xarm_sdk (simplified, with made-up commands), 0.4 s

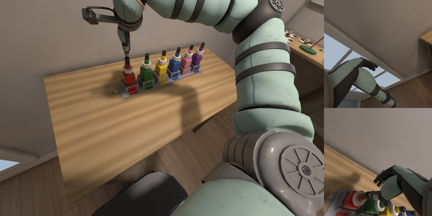R 581 -178 173, 0 0 -100, 94 -34 0, 23, tips 13 22 105, 18 57 105, 3 57 105. L 441 388 284, 0 0 -100, -95 -30 0, 81, tips 13 10 103, 18 -89 104, 3 -90 105. Base. Camera 216 -46 406, 38 -41 -83, -53 -83 17
right.set_servo_cartesian([580.6, -178.1, 172.6, -179.9, 0.0, 70.4])
right.set_gripper_position(245)
right.move_thumb(12.6, 21.5, 104.8)
right.move_index(18.2, 57.2, 105.3)
right.move_middle(3.4, 57.4, 105.2)
left.set_servo_cartesian([441.2, 388.2, 284.4, -180.0, -0.1, -72.7])
left.set_gripper_position(850)
left.move_thumb(12.7, 10.3, 103.3)
left.move_index(17.8, -89.1, 104.2)
left.move_middle(3.5, -89.6, 105.2)
base.move(0.0, 0.0, 0.0)

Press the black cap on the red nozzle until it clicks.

right.set_servo_cartesian([582.7, -178.7, 165.0, -179.9, 0.0, 70.4])
right.move_thumb(12.8, 22.1, 104.8)
right.move_index(18.2, 56.4, 105.2)
right.move_middle(3.4, 56.9, 105.2)
left.set_servo_cartesian([441.4, 388.3, 284.2, -180.0, -0.1, -72.7])
base.move(0.0, -0.1, 0.0)
